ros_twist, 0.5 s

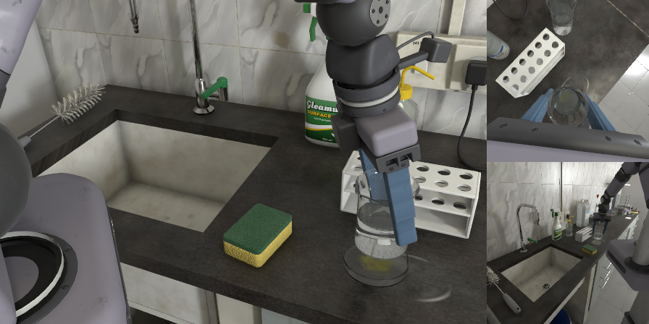R 495 56 951, 24 -5 -97, -20 -98 0, 73. Camera 172 -354 1346, 26 81 -53, 94 -34 -6

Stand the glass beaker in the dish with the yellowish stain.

twist: {linear: {x: -0.001, y: 0.010, z: -0.067}, angular: {x: 0.00, y: 0.00, z: 0.00}}
gripper: {position: 0.063}
